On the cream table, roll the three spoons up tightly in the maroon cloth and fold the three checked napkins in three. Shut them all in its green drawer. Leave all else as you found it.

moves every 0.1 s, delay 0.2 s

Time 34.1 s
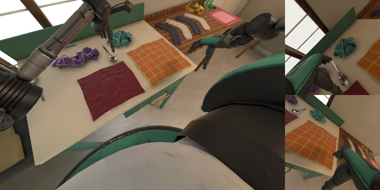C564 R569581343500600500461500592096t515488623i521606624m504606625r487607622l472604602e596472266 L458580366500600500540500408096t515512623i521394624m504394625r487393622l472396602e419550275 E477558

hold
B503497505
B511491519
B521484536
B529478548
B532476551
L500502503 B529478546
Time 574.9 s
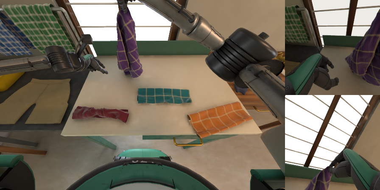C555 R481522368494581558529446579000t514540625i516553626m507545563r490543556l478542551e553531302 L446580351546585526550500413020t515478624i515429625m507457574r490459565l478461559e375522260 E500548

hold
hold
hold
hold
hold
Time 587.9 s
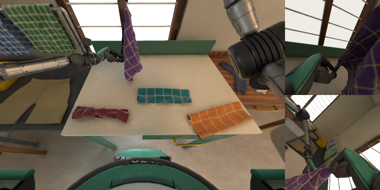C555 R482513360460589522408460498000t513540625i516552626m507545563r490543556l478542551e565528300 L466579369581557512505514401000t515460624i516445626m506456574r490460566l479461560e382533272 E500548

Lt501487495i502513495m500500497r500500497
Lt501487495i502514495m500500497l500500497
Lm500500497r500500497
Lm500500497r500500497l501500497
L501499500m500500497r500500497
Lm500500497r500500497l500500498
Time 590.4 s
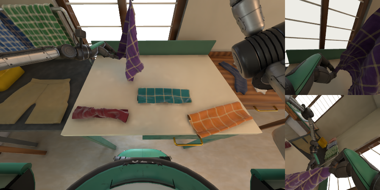C555 R488512360462589523408462493000t513540625i516552626m507545563r490543556l478542551e566527300 L460572368574567511499517402000t515459624i516446626m506455563r490457556l478458551e380527270 E500548

R521501500504496497500 L496475497504501511500e499481496
R523502500504496497500 L497473496504501511500e499480495
R524504501504496497500 L498470496505501510500
R525505501504496497500 L499470496505500510500
R525507501505495497500 L499470497505500510500
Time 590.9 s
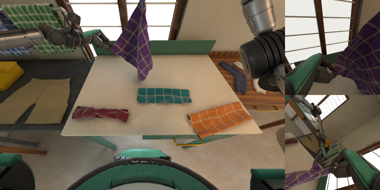C555 R499513361464590526407467485000t513540625i516552626m507545563r490543556l478542551e570527299 L457560367561578515493524403000t515459624i516446626m506455563r490457556l478458551e379519267 E500548

R525507500505495497500e515502495 L500470497505500509500
R524508500505496497500 L500470496505500509500
R523508500504496497500 L502472496505500509500
R521508501504496497500 L503472496505500508500
R520508501504496497500 L504474496504500507500e503487499
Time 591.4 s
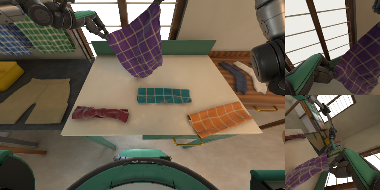C555 R511517361466589531407473475000t512540625i516552626m507545563r490543556l478542551e577529297 L456545365547585522488531406000t515459624i516446626m506455563r490457556l478458551e378513264 E500548

R519509501503496497500 L505475496504500506500
R518509500503496498500 L506477496504500506500
R516509500503496498500 L506478497504500506500
R514508500503497498500 L506480497504499505500
R512508501502497498500 L506482497504499504500
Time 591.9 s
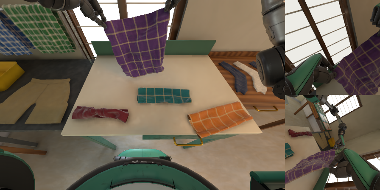C555 R521521362467588534408479467000t512540625i516552626m507545563r490543556l478542551e581531295 L458533364537588529484537408000t515459624i516446626m506455563r490457556l478458551e380508264 E500548

R511507500502497498500 L506485497503500503500
R507505500 L504489498502500502500
hold
hold
hold
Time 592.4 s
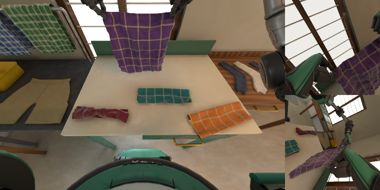C555 R526525362468588536409482462000t512540625i516552626m507545563r490543556l478542551e584532294 L460526363531589534483540410000t515459624i516446626m506455563r490457556l478458551e381504265 E500548

hold
hold
hold
hold
hold
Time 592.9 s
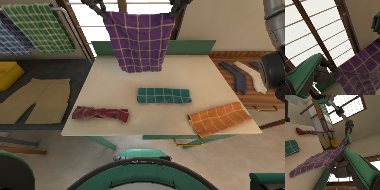C555 R526525362468588536409482463000t512540625i516552626m507545563r490543556l478542551e584532294 L460526363531589534483541410000t515459624i516446626m506455563r490457556l478458551e381504265 E500548

hold
hold
hold
hold
hold
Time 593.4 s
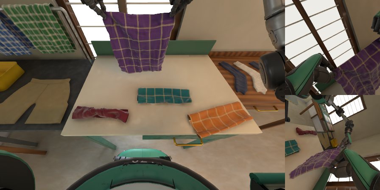C555 R526525362468588536409482463000t512540625i516552626m507545563r490543556l478542551e584532294 L460526363531589534483541410000t515459624i516446626m506455563r490457556l478458551e381504265 E500548

hold
hold
hold
hold
B500501500
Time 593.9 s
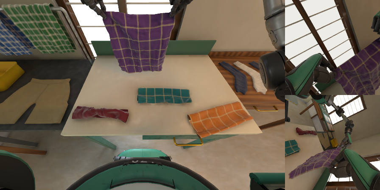C555 R526525362468588536409482463000t512540625i516552626m507545563r490543556l478542551e584532294 L460526363531589534483541410000t515459624i516446626m506455563r490457556l478458551e381504265 E500548

B498506500
B496515500
B493526500
B490535500
B487542500
B486547500
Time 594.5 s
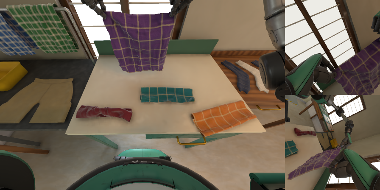C555 R526525362468588536409482463000t512540625i516552626m507545563r490543556l478542551e584532294 L460526363531589534483540410000t515459624i516446626m506455563r490457556l478458551e382504265 E500548

R500499499501500500500 B486550499
B486550499
B486548500
B487544500
B489538500
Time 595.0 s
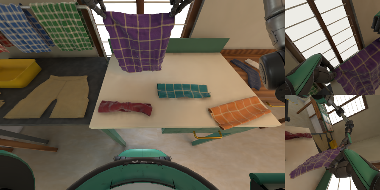C555 R526525362468588536409483462000t512540625i516552626m507545563r490543556l478542551e584533294 L460526363531589534483541410000t515459624i516446626m506455563r490457556l478458551e381504265 E500548

B491529500
B494519500
B497509500
hold
hold
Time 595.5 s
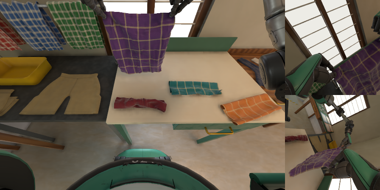C555 R526525363469588536409483462000t512540625i516552626m507545563r490543556l478542551e586533294 L460526363532588534483541410000t515459624i516446626m506455563r490457556l478458551e383505265 E500548

hold
R499499499
hold
hold
hold
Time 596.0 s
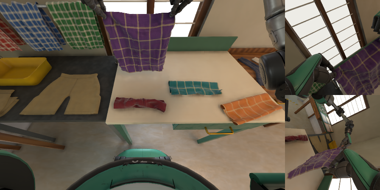C555 R526525362468588536409482462000t512540625i516552626m507545563r490543556l478542551e584533294 L460526363531589534483540410000t515459624i516446626m506455563r490457556l478458551e381504265 E500548

hold
hold
hold
hold
hold
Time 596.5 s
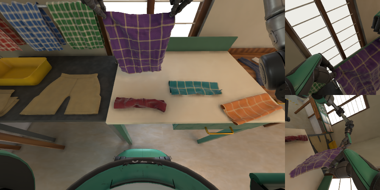C555 R526525362468588536409483462000t512540625i516552626m507545563r490543556l478542551e584533294 L460526363531589534483540410000t515459624i516446626m506455563r490457556l478458551e381504265 E500548

hold
hold
R500500501 L500500501
R500501505 L500501505
R501503510 L501502510
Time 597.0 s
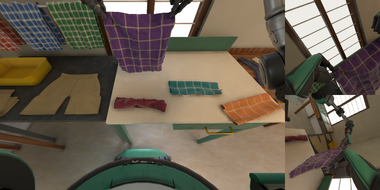C555 R526525362468588536409483462000t512540625i516552626m507545563r490543556l478542551e584533294 L460526363531589534483541410000t515459624i516446626m506455563r490457556l478458551e381504265 E500548

R501504513 L501503513
R501506513 L501505513
R501508510 L500507510
R501509506 L500508506
R500511502 L500510502
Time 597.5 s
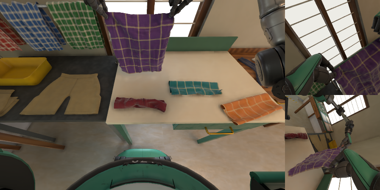C555 R527527368468588536409482462000t512540625i516552626m507545563r490543556l478542551e581531295 L461528368531589534483540410000t515459624i516446626m506455563r490457556l478458551e383504268 E500548

R500513499 L500513498
R500515496 L500515496
R501515494 L500515494
R500513491499499499500 L500514491
R500510488499499498500 L500511487499500500500
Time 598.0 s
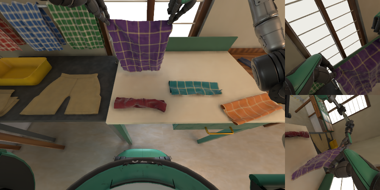C555 R527534368468588536409483462000t512540625i516552626m507545563r490543556l478542551e582534295 L461534369531589534483541410000t515459624i516446626m506455563r490457556l478458551e383506268 E500548

R499507484499499497500 L500508484498500501500e495500492
R500507481498498497500 L500506481497500501500
R500506478498497496500 L500505479497500501500
R500507477498497495500 L500507478496500501500
R499507478498498495500 L500507478496500500500
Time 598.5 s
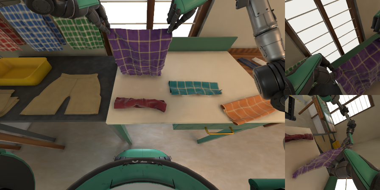C555 R527539361471590534409486461000t512540625i516552626m507545563r490543556l478542551e586540292 L461539361530590532483538409000t515459624i516446626m506455563r490457556l478458551e380508265 E500548

R499508480498498496500 L500508479496500500500
R500509480499498497500e512505492 L500509480497500501500
R500510481499498497500 L500510481497500501500
R500511481498498497500 L500511481497500501500
R500510481498498497500 L500511482496500501500
